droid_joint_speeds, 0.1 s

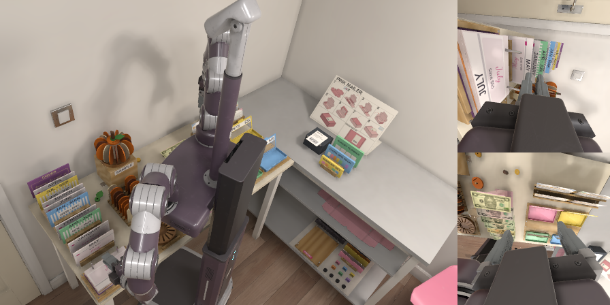R joints 58 7 11 130 0 32 -59, 205 -421 371, 0 0 -100, 1 -100 0, 94. L joints 114 62 54 78 -124 -66 73, 172 355 149, 93 -23 -27, 24 -16 96, 12. Torso joints 884. Base. Camera -369 819 1434, 22 -67 -71, -89 -44 13

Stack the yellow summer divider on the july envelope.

[0.00, 0.00, 0.00, 0.00, 0.00, 0.00, 0.00, 0.00, -0.84, -1.14, 0.62, 0.84, 1.75, -0.01, -1.16, 0.87, -0.001, 0.000, 0.000, 0.00]
